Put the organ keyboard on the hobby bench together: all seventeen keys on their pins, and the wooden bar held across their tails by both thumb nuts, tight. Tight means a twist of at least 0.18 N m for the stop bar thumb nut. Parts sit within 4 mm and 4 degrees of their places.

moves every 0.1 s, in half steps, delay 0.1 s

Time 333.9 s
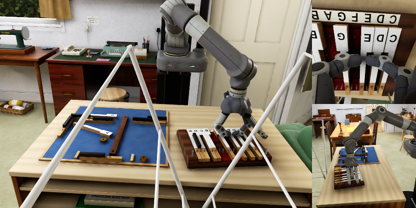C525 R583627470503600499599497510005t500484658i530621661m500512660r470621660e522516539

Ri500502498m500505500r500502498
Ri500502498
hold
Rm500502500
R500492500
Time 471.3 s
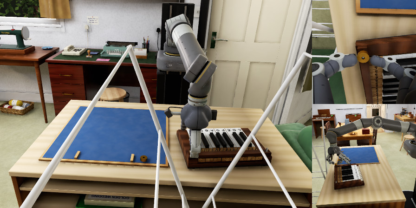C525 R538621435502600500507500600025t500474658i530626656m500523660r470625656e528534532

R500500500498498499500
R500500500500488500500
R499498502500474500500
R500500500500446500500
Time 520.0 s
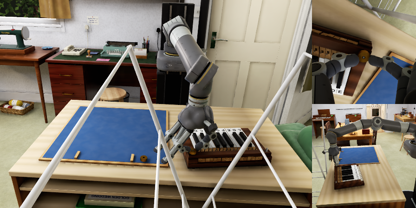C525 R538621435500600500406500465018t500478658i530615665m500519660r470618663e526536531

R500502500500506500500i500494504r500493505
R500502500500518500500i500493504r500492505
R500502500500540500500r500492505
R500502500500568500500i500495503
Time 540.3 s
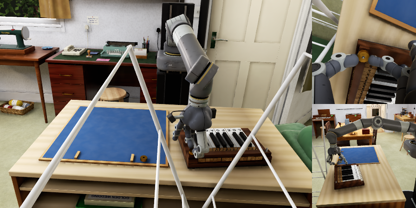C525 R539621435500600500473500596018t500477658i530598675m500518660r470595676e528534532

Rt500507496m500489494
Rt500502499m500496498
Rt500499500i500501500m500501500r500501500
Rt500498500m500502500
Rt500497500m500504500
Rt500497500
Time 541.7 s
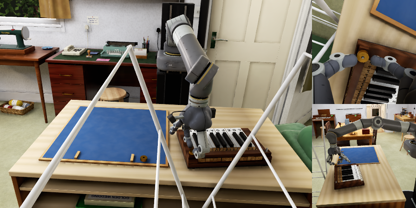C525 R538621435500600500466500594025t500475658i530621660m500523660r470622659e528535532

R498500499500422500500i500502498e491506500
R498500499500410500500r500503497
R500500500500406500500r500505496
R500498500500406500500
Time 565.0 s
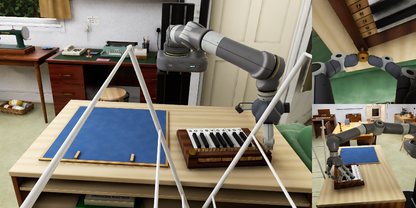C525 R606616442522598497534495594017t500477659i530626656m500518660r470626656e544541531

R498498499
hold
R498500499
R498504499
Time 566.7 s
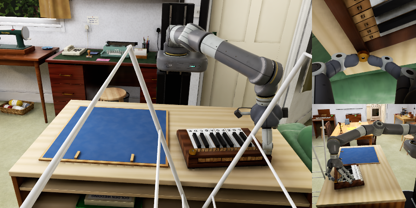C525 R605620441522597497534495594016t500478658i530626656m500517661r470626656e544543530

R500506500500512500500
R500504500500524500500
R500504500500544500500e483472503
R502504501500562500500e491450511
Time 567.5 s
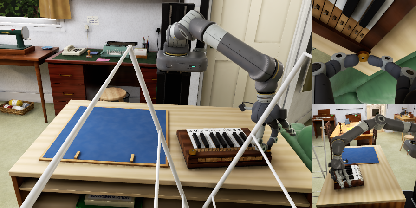C525 R606620441516597484582496557016t500478658i530626656m500517660r470626656e544528533

R502502501500584500500
R502504501500586500500
R502504501500590500500
R500504500500592500500
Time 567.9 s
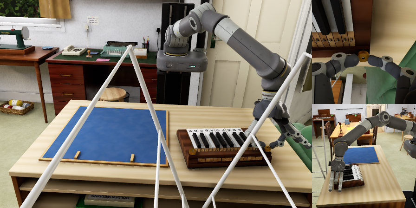C525 R606621441504597477600495496016t500478658i530626656m500517660r470626656e555523537

R500504500500590500500
R501504498502590501500
R501504498502584501500
R500504500499562502500
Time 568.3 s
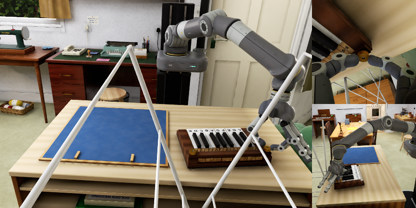C525 R606621441489598481573495432016t500478658i530626656m500518661r470626656e568530538

R500504500499536502500
R500504500500516500500
hold
hold
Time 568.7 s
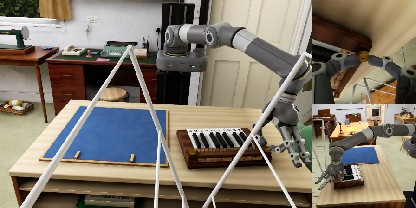C525 R606621441483597485547495412016t500478658i530626656m500517661r470626656e573540538

Rt500507496m500489494
Rt500502499m500496498
R499502502t500499500m500501500
Rt500498500m500502500
Rt500496500m500504500
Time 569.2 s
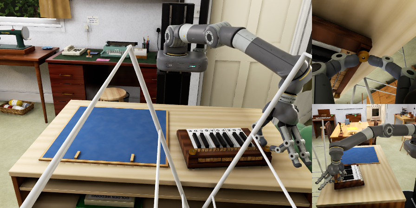C525 R606621441483597485547495412017t500478658i530626656m500518660r470626656e573540538

Rt500496500m500504500
hold
Rt500499500i500499500m500502500r500499501
Ri500499501
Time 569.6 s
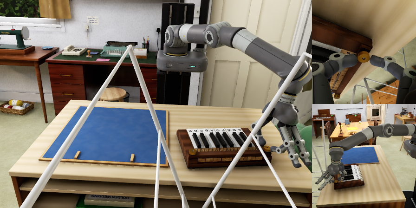C525 R606621441483597486548495412024t500474658i530626656m500522660r470626656e573540538

hold
R500500500500498500500t500501500
R500498500500488500500
R500498500500474500500
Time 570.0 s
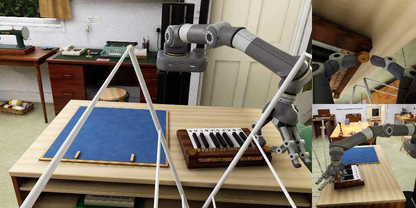C525 R606621441483597485549495413025t500475658i530625656m500523660r470625656e573540538

R499498502500448500500
R497500503500424500500
R497498503501414498500
R497500501501410498500
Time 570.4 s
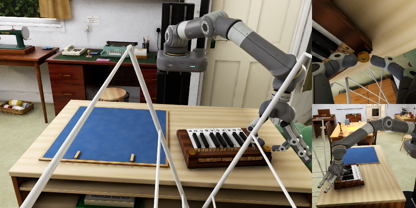C525 R606621441491597479583496444025t500475658i530625657m500523660r470625657e567529539

R498500499501412498500
R497500501501414498500
R496498500501416498500
R496500498500420500500e450516484
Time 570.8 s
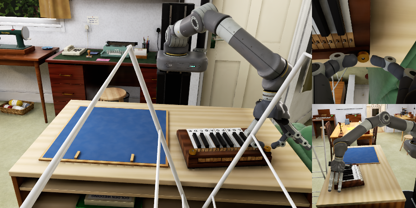C525 R606621441506598479600495509025t500475658i530625657m500523660r470625657e556523537

R498502499500422500500
R498500499501424498500
R498500499503424499500e473552482
R498500499502426501500e478564481
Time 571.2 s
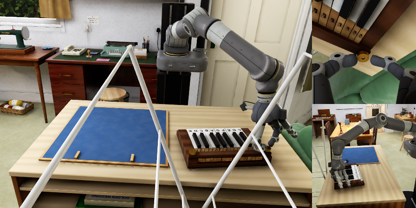C525 R606620441517598487577495564025t500475658i530625657m500523660r470625657e547527534

R497502497500430500500e491564485
R497500497500444500500
R498502499500464500500
R502500501500480500500
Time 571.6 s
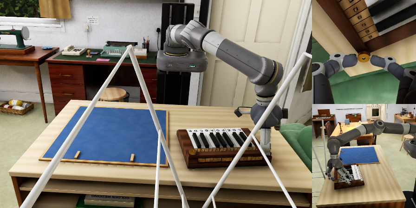C525 R605621441521598496539495592025t500475658i530625657m500523660r470625657e545540531

hold
hold
hold
R500500500t500502500m500498500
Rt500505500m500494500
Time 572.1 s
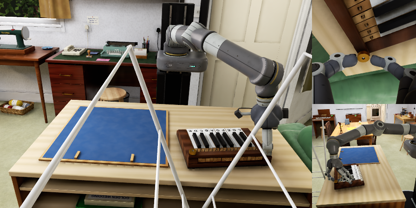C525 R605621441522598498534495594024t500475658i530625657m500523660r470625657e547542531

R500502500
R500502500499502502500t500504500m500494500
R499500502499512502500t500499500m500499499
R501502503500524500500t500501499i500498502m500494497r500498502
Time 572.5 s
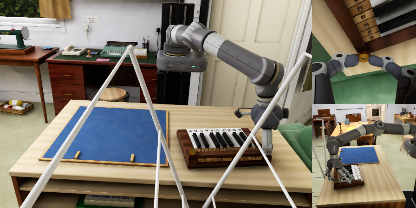C525 R605621441521598497536495593017t500478658i530625657m500519661r470625657e547541531

R502502501501546498500t500502498i500496503r500496503
R502502501500564500500t500504498i500495504r500495504e493452510
R501502503500574500500i500495504m500493497r500496504e518434519
R503502503500580500500i500492506r500492506e540434524
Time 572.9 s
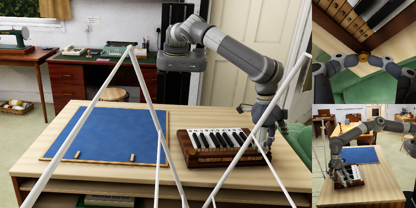C525 R606621441518598489569495573017t500478658i530620661m500518660r470621660e544534532

R502502501500582500500t500505498i500492506m500492497e556446527
R502502501500582500500i500492506m500491496r500493505
R502502501500584500500t500506497i500493505r500493505
R502502501500588500500i500494504m500490495r500493505
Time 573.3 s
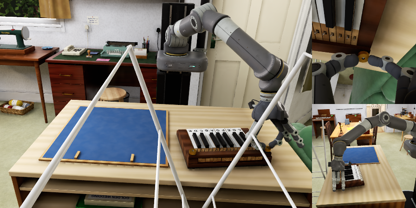C525 R606621441508598480598495517017t500478658i530612667m500518660r470613666e555523537

R502502501500590500500
R502502501500590500500t500507497i500496502m500488494r500496502
R503502499500590500500i500496502m500487494r500497502
R501502498502590501500t500508496i500495503m500486493r500496502
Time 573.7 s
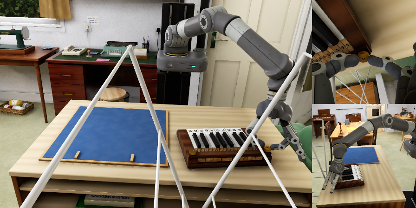C525 R606621441494598479587495450017t500478658i530606671m500518660r470606671e566524540

R501502498500580500500i500494503r500495503
R500502500500556500500t500509495i500494503m500485492
R500502500500532500500i500495502r500495502
R500502500500514500500i500496502
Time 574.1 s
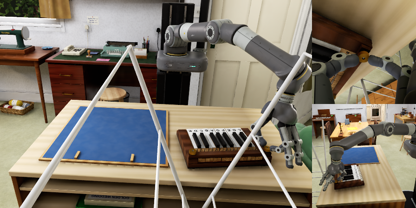C525 R606621441485598485550495414017t500478658i530599674m500518660r470601674e574536539

Ri500497502r500497501
Ri500497501r500497501
hold
Rt500506497i500499500m500490495
Rt500501499i500502500m500497499r500501500
Rt500499500m500501500r500502499
Rt500497500i500501500m500503500
Rt500496500m500504500
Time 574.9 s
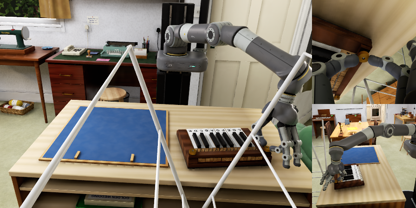C525 R606621441484598486547495412017t500478658i530597676m500518660r470597675e575539539

R500500500m500504500
Rt500499500i500508496m500503500r500508496
Ri500516491r500514492
Ri500521487r500516490
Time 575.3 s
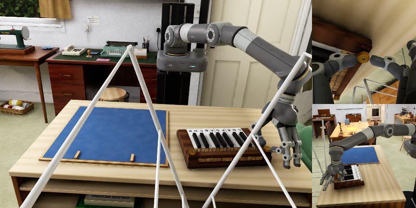C525 R606621441484598486547495412025t500475658i530598675m500522660r470599674e575539539

Ri500518487r500515490
R500498500500496500500r500511492
R500498500500486500500i500507494r500508494
R499500502500470500500i500505496r500507495
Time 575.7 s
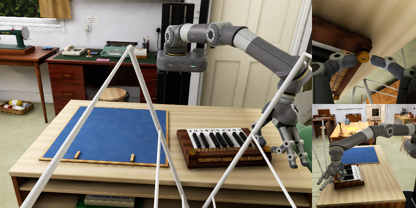C525 R606621441485598486549495413025t500475658i530619661m500523661r470618662e575539539

R497500501500442500500
R497498501500420500500i500501499
R497498503500412500500
R497498503500410500500
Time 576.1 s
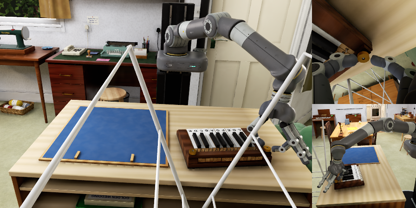C525 R606621441491598481580495440025t500475658i530624657m500523661r470625657e570528540

R497500501500410500500i500503497
R496500498501412498500
R496500498501414498500
R496500498500416500500
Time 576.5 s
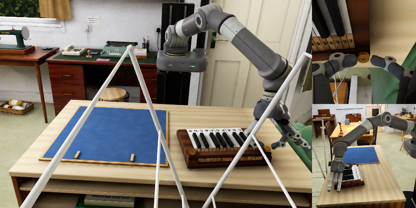C525 R606621441506598480600495505025t500475658i530622659m500523661r470625657e559522538

R500500500500418500500e452530481
R500500500501420498500e447546476
R495500498501424498500e456558476
R496500498500426500500e477564479
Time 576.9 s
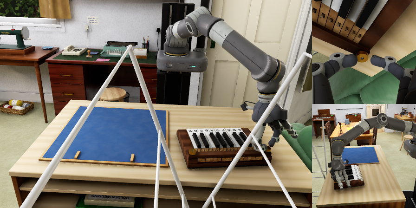C525 R606621442517598487577495564025t500475658i530622659m500523661r470625657e548528534

R499500497500436500500
R499502497500454500500e514540493
R500500500500472500500
hold
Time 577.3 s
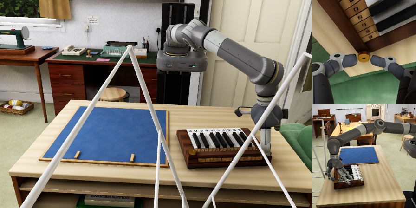C525 R605621441521598496539495592025t500475658i530622659m500523661r470625657e547540531

R502500501500498500500
hold
hold
Rt500505500i500502498m500494499
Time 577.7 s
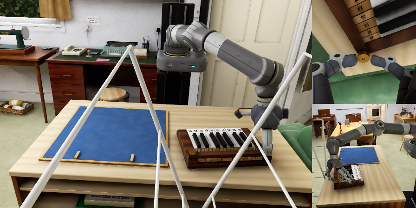C525 R605621441521598498534495594025t500475658i530622659m500523661r470625657e548541531

hold
hold
Rt500499500i500503497m500495500
Rt500501499i500503497m500496499
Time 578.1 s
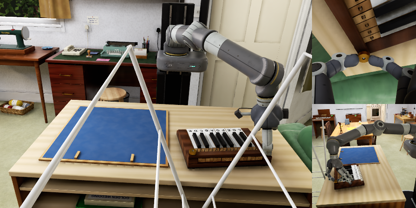C525 R605621441521598497534495594018t500478658i530621660m500519660r470625657e548541531

Rt500504497i500499500m500491495r500496503
Rt500508495i500496504m500487492r500492507
Ri500493505
Rt500510495i500494505m500485492r500492506
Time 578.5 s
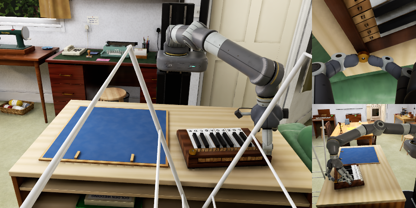C525 R605621441521598498534495594017t500478658i530617664m500518660r470620661e548541531

Ri500492505r500492506
R500500500500504500500i500492505r500492506
R500502500500516500500i500493505r500492505
R502502501500532500500i500492504r500494504
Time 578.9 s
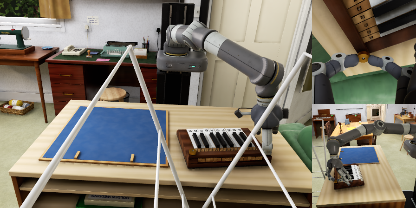C525 R605621441521598497536495593017t500478658i530607670m500518660r470611668e547540531

R502502501500552500500t500509496i500495503r500497502e490458509
R502502501500566500500i500499500r500496502e506442516
R504502502500574500500i500497501r500498501e528438521
R502502501500578500500e544446524
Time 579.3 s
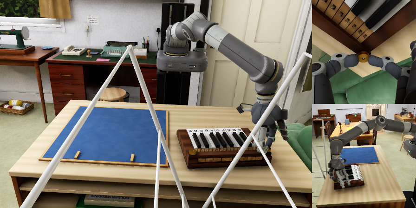C525 R606621441518598488572495570017t500478658i530602673m500518660r470604672e546532533

R502502501500580500500i500496502r500497501
R502502501500582500500i500496502
R502502501502586501500
R502502501502588501500i500497501r500496502
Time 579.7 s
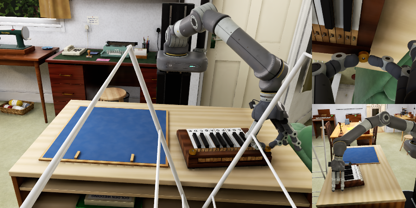C525 R606621441508598480599495514017t500478658i530597676m500518660r470601674e555522537

R503502499500590500500r500495502
R503502499500592500500
R503502499500590500500
R501502498500588500500
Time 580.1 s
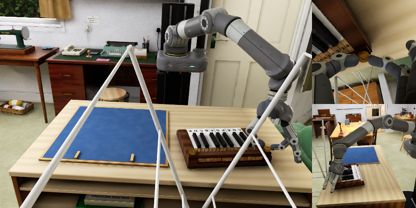C525 R606621441493598480585495447017t500478658i530595676m500518660r470596676e567525540

R501502498500576500500
R500502500499552502500
R500502500499528502500
R500502500500510500500
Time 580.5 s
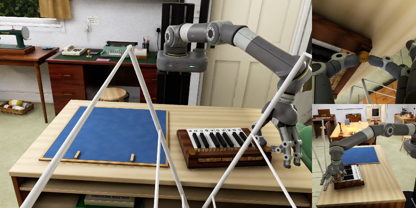C525 R606621441484598485549495413017t500478658i530595676m500518660r470595676e575538539

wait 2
Rt500505498m500491496
Rt500501500m500499500
Rt500499500m500501500
Rt500497500m500503500
Rt500496500m500504500
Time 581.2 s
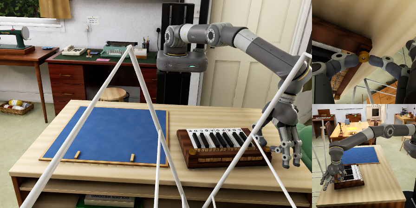C525 R606621441484598486547495412018t500478658i530595676m500519660r470595676e575540539

Rt500496500
Rt500498500i500511494m500503500r500511494
Ri500519489m500501500r500519489
Rt500501500i500520488r500520488
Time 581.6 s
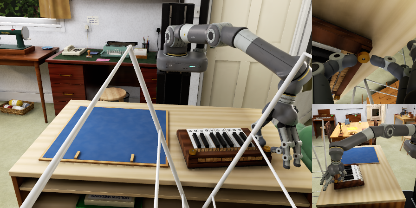C525 R606621441484598486547495412025t500474658i530600674m500523661r470601673e575540539

R500498500i500518488r500517488
R500498500500494500500r500511492
R500498500500484500500i500508494r500508494
R499500502500464500500i500504496
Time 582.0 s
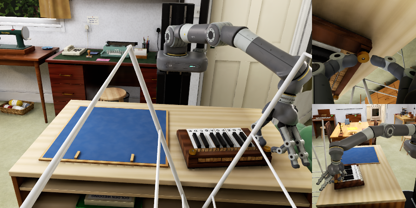C525 R606621441484598485551495414025t500475658i530621660m500523661r470622659e575539539

R497500503500438500500
R497498503500418500500i500501499
R497498501500410500500
R497500501501410498500
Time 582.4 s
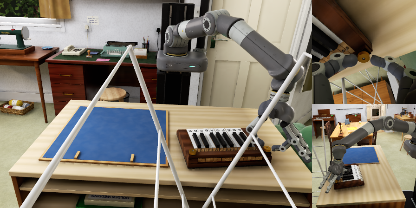C525 R606621441493598480586496450025t500475658i530624657m500523661r470624657e569527540

R497500501501410498500
R496500500500412500500
R496500498500414500500
R498500499501416498500
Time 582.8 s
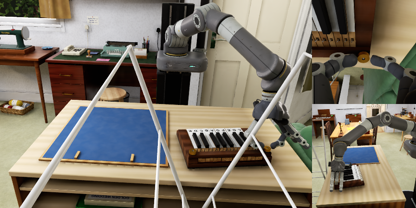C525 R606621441508598480598496517025t500475658i530624657m500523661r470624657e558522538

R498500499501420498500e451532478
R498500499501422498500e448550475
R496500498500424500500e460558476
R496500498500426500500e480564480
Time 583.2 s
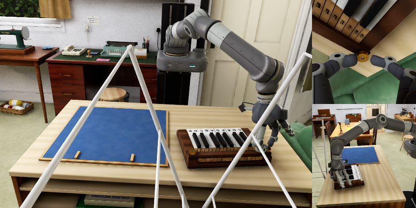C525 R606621441518598489570495571025t500475658i530624657m500523661r470624657e548529534

R499500497500438500500
R499502497500458500500
R502500501500476500500
hold
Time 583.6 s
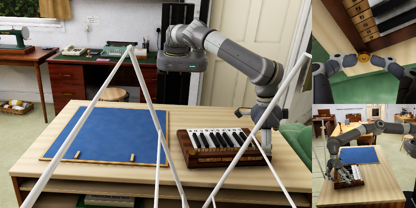C525 R605621441521598497536495593025t500475658i530624657m500523661r470624657e547540531

hold
Rr500500499
R500500500
Rt500505500m500494499
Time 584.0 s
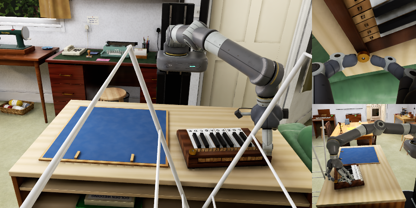C525 R605621441521598497534495594025t500475658i530624657m500523661r470623659e548540531

hold
hold
Rt500499500m500495500
Rt500502498i500499501m500495497r500504496
Rt500505496i500493506m500490494r500501499
